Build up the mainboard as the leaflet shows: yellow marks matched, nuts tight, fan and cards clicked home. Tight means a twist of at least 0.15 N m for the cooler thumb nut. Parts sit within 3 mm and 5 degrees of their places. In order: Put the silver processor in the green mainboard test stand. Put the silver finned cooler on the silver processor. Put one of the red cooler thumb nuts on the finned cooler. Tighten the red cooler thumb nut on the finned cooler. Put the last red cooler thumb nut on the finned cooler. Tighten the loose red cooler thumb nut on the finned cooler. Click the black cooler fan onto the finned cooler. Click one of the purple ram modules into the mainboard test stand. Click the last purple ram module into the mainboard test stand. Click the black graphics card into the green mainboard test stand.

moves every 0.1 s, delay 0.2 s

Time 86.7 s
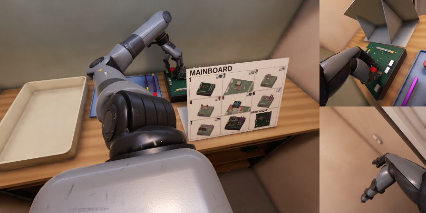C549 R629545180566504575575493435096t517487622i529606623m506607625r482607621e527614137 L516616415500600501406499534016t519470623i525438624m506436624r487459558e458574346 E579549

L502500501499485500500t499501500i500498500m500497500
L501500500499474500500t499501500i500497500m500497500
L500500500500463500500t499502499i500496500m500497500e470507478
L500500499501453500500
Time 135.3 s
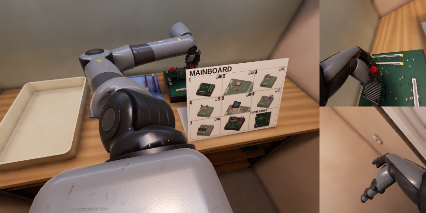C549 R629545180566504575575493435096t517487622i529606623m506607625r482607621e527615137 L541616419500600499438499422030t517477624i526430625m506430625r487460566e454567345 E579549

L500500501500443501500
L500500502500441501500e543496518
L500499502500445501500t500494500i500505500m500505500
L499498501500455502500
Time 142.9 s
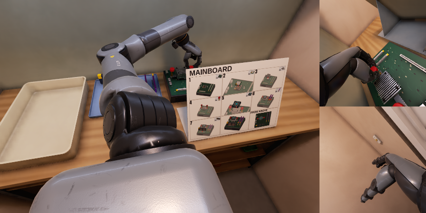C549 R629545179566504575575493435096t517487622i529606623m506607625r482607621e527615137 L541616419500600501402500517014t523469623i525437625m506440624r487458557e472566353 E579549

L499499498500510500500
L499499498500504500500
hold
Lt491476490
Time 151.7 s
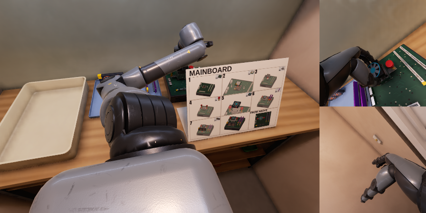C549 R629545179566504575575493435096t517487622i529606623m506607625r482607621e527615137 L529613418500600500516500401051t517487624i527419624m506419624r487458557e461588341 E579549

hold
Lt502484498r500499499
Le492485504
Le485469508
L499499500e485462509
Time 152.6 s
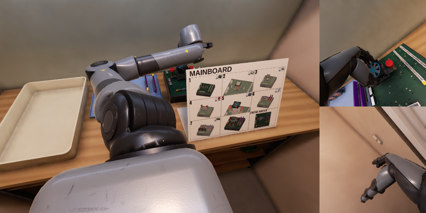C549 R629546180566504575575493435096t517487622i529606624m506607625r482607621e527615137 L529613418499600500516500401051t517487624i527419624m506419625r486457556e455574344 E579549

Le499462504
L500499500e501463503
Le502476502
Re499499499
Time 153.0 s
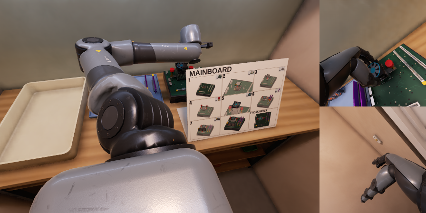C549 R629545180566504575575493435096t517487622i529606624m506607625r482607621e527615137 L529613418500600500516500401051t517487624i527419624m506419625r486457556e453556346 E579549

Le501497500
hold
hold
L501504498500501501500e502503501
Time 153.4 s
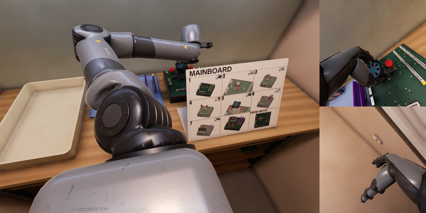C549 R629546180566504575575493435096t517487622i529606623m506607625r482607621e526615137 L529613418500600500516500401051t517487624i527419624m506419624r486457556e454550347 E579549

L502507498e501507501
L501507499500501501500e500509502
L500505500e500509499
L501502500e501508501
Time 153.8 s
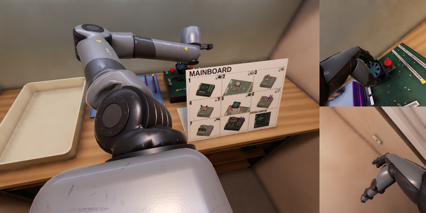C549 R629546180566504575575493435096t517487622i529606623m506607625r482607621e526615137 L529615417499600500515500401051t517487624i527419624m506419624r486457556e455551347 E579549

Le501508501
Le499508499
L499500501e499509499
Le498509498
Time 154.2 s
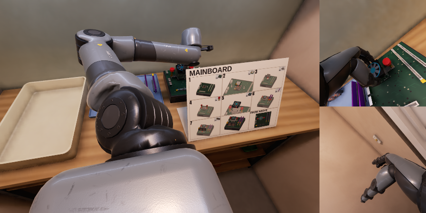C549 R629545180566504575575493435096t517487622i529606623m506607625r482607621e527614137 L529615417498600500514500401051t517487624i527419624m506419624r486457556e454555347 E579549

L499501499
Le498508498
L499500498e500511499
L501500499e500507499
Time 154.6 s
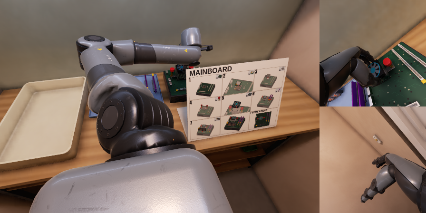C549 R629545179566504575575493435096t517487622i529606623m506607625r482607621e527615137 L529616417498600500514500401051t517487624i527419624m506419625r486457556e454558347 E579549

hold
L501501500
L501501500
L501502500
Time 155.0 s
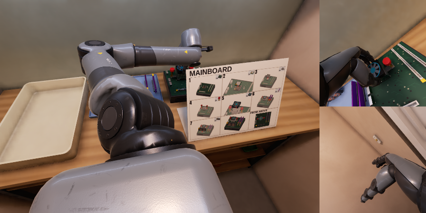C549 R629546180566504575575493435096t517487622i529606623m506607625r482607621e527615137 L529616417498600500514500401051t517487624i527419624m506419625r486457556e454561346 E579549

L500503500
hold
hold
L500502500t502474495i499514498m500513496r500500501
L500503500t503463490i498520497m500518494
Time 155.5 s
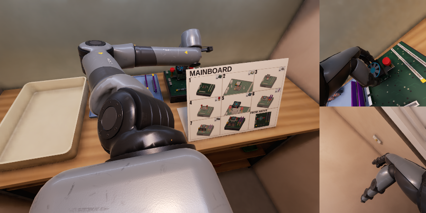C549 R629546180566504575575493435096t517487622i529606623m506607625r482607621e527615137 L529617417498600500514500401051t517487624i527419624m506419625r486457556e454561346 E579549

L500505500t503462490m500519495
L500507500i498521497m500519495
L500509500
L500511500t504462489
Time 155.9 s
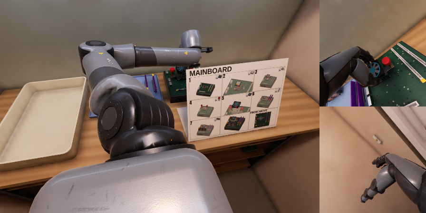C549 R629546180566504575575493435096t517487622i529606623m506607625r482607621e527615137 L530617417498600500514501401049t517486624i527420624m506420624r486457557e454562347 E579549

L500513500
L500515500
L499517500
L499518500
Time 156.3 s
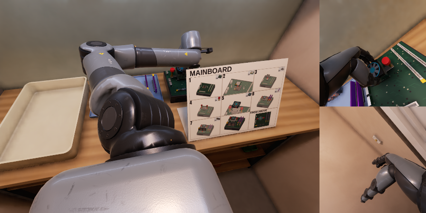C549 R629546180566504575575493435096t517487622i529606623m506607625r482607621e527615138 L530618418499600501515501401049t517486623i527420625m506420624r486457557e455562347 E579549

L499520501
L499522501
L500522501
L499522500
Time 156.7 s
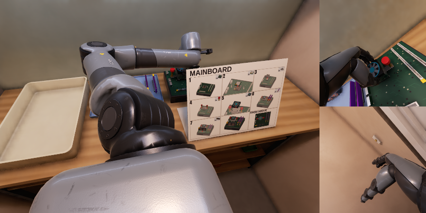C549 R629546180566504575575493435096t517487622i529606624m506607625r482607621e527615139 L530618418499600502514502401049t516485623i527420625m506420624r486457557e455562348 E579549

L499523500
L502504504499500500500
hold
hold
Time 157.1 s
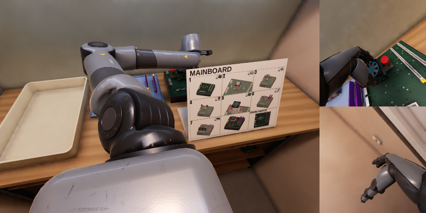C549 R629546180566504575575493435096t517487622i529606624m506607625r482607621e527615139 L530619419499600503514503401049t516485623i527420625m506420623r486457557e456563348 E579549

hold
hold
hold
L501502502500500500500
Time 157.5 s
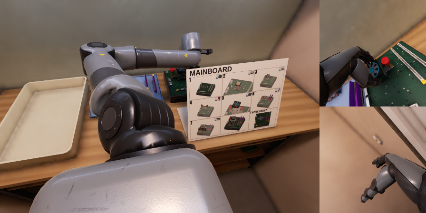C549 R629545180566504575575493435096t517487622i529606623m506607625r482607621e527615138 L530619418499600502515502401049t515487623i526422625m506422623r486457557e455563347 E579549

hold
hold
hold
L501501501500500500500
hold
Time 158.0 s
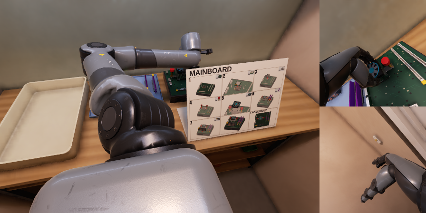C549 R629545180566504575575493435096t517487622i529606623m506607625r482607621e527615138 L530619418499600502515502401049t516488623i526422625m506422624r486457557e455563347 E579549

hold
hold
hold
L500500501
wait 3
L501503501500499500500t502473495i499512498m500512498
L502505502t500494500i500503500m500503500
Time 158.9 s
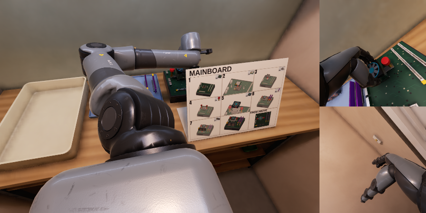C549 R629546180566504575575493435096t517487622i529606624m506607625r482607621e527615137 L529619418499600502515502401049t516488623i526422625m506421624r486457557e454563346 E579549

L501503502499501500500t500501500i500499500m500499500
L501501501498502501500t501501500i500498500m500499500
L500500501498502501500t501501500i500498500m500498500
L500496500t501501500i500498500m500498500
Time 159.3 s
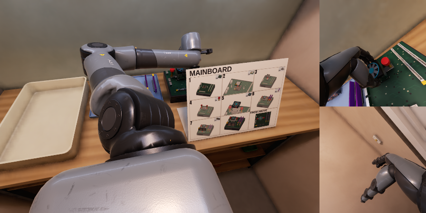C549 R629546180566504575575493435096t517487622i529606623m506607625r482607621e527615137 L530619418499600502515502401053t515490623i527420625m506420624r486457557e455563347 E579549

L499489499499500500500t501506500i501494500m500493500r500501502
L499482499499499500500t501507500i501492500m500491501r500502506
L496476500500495500500t501504500i501495500m500494501r500502507
L491472501500490500500t501500500m500498500r500501506
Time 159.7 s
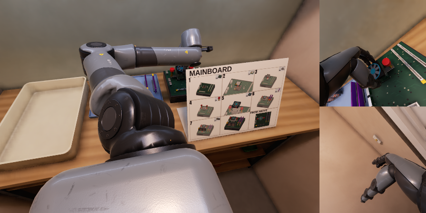C549 R629546180566504575575493435096t517487622i529606623m506607625r482607621e527615137 L529616418498600500514500401062t516494623i527416625m506415624r487458558e455562346 E579549

L485477501500482500500t500498500r500501504e502494502
L480486501500475500500e504495503
L477494501500471500500e505498503
L475500502500469500500t500499500r500500501
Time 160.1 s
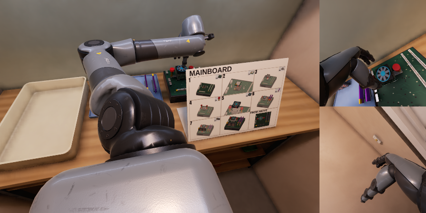C549 R629546180566504575575493435096t517487622i529606623m506607625r482607621e527615137 L525605418499600499534500406067t517496623i527412625m506412624r487460566e455561347 E579549

L474505501500468500500
L474508500500468501500t500496500i500502500m500503500
L474511500500468501500t500491500i499507500m500508500e507502503
L474513500500468500500t500487500i499511500m500512500e506492504
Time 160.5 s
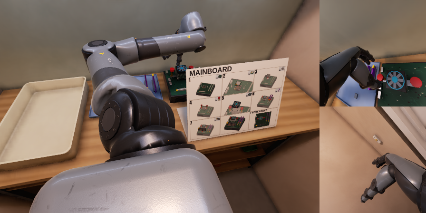C549 R629545180566504575575493435096t517487622i529606623m506607625r482607621e527615137 L514606418500600499573500432066t517495623i527412625m506412624r487460567e457562348 E579549

L474516499500469500500t500488500i499511500m500512500e504483504
L474518499500469501500t500490500i499512500m500512500e505488503
L475521499500470500500t500491500i499511500m500511500e507495504
L478524499500473500500t500492500i499506499m500505500e507497503
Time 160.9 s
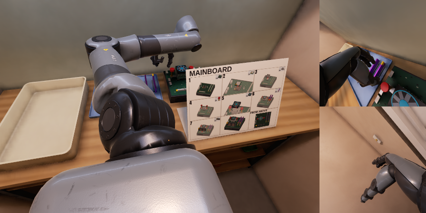C549 R629546180566504575575493435096t517487622i529606624m506607625r482607621e527615137 L501613418500600500598500479037t517480623i526426625m506427624r487460567e460559350 E579549

Re500501500 L482526498500478500500t500498500i500504499m500503500e507495504
L486526498500483500500t500497500i500502500e507498504
L491522499500490501500t501496499i500503500m500503499r500500499e506501502
L497515500500495500500t500499500i500501500m500501500r500499500
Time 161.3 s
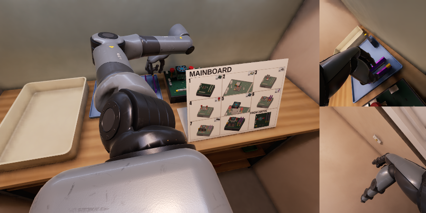C549 R629546180566504575575493435096t517487622i529606624m506607625r482607621e526614137 L493623417500600500599500512025t517474623i525433624m506433625r487460567e462557351 E579549

R500501500 L499508500t500495499i500502499m500503499
Lt500501500i500499500m500499500r500500501
L500500500
Lt500502501
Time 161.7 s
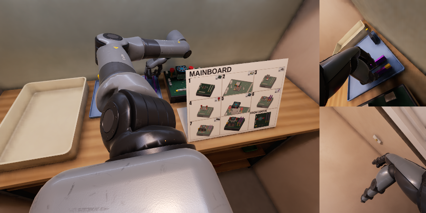C549 R629546180566504575575493435096t517487622i529606623m506607625r482607621e526615137 L491629417500600500598500519018t517471623i525436624m506435624r487459567e464559351 E579549

Lm500500501
hold
hold
L501500500
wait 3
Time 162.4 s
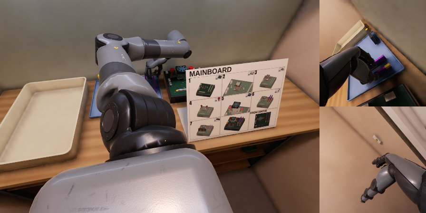C549 R629546180566504575575493435096t517487622i529606623m506607625r482607621e526615137 L492629417500600500598500519021t517472624i525434624m506434625r487460567e464559352 E579549

L499503499
L499507498501501500500
L499510498
L499512498t500498500i500502500m500502500
L500512499t500496499i500501500m500502499r500500499
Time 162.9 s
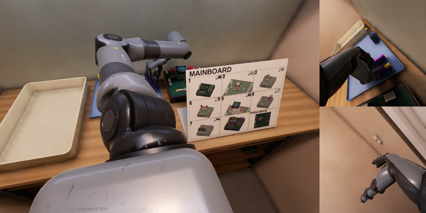C549 R629546180566504575575493435096t517487622i529606623m506607625r482607621e526615137 L492631417500600500598500518021t517472624i525434624m506434625r487460567e464559351 E579549

L500511500t501489497i500504499m500505498r500500497
L500507501t500498500i500500501m500501500r500500499
L500504500t500494498i500503499m500503499r500500499
L500502500t499504502i500500501m500500501r500500502
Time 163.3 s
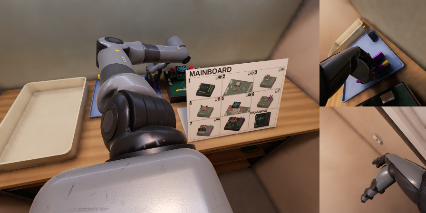C549 R629546180566504575575493435096t517487622i529606623m506607625r482607621e526615137 L491636417500600500598500518015t517468623i525436624m506437624r487460566e464562351 E579549

Lt500499501i500505500m500504501
L500500500i500503501r500500501
Lt500496500i499506500m500505500
Lt500496500i499506500m500506500
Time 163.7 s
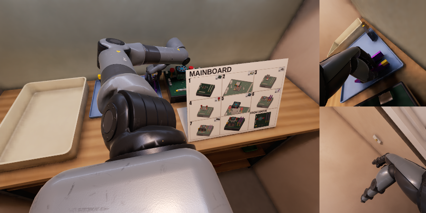C549 R629546180566504575575493435096t517487622i529606623m506607625r482607621e526615137 L491637417500600501598500518012t517467623i525438625m506439625r487460567e465562351 E579549

Lt500496500i499507499m500501499
Lt501495498i500504498m500504498
Lt502481493i499510496m500510495r500500498
Lt504469485i499516493m500516492r500500497
